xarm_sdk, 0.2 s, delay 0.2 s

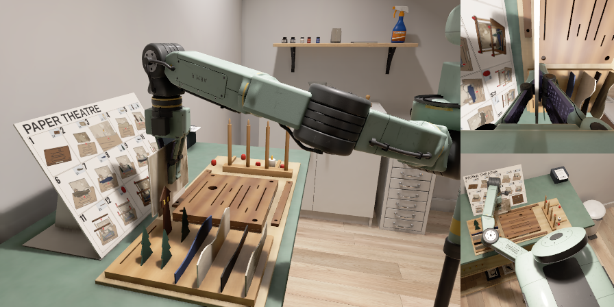R 791 136 946, 0 1 -100, -100 0 0, 2. Base. Camera 466 799 1229, 26 -92 -31, -96 -27 0
arm.set_servo_cartesian([790.9, 135.9, 945.9, 180.0, 0.5, -90.0])
arm.set_gripper_position(12)
base.move(0.0, 0.0, 0.0)

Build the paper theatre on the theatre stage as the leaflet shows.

arm.set_servo_cartesian([778.2, 43.1, 943.7, 179.8, 0.2, -90.0])
arm.set_gripper_position(0)
